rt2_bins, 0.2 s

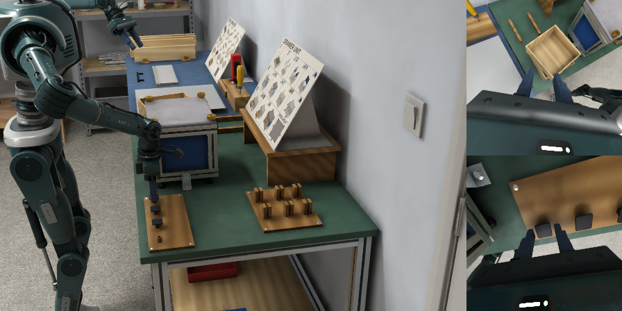R 355 -389 857, 0 0 -100, 0 -100 0, 40. L 353 323 1152, 49 -41 -77, -64 -77 0, 38. Base. Camera 318 -1897 1641, 17 90 -41, 98 -19 -2

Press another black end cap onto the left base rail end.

0 128 128 128 128 128 128 249 128 128 128 128 128 128 168 128 128 128
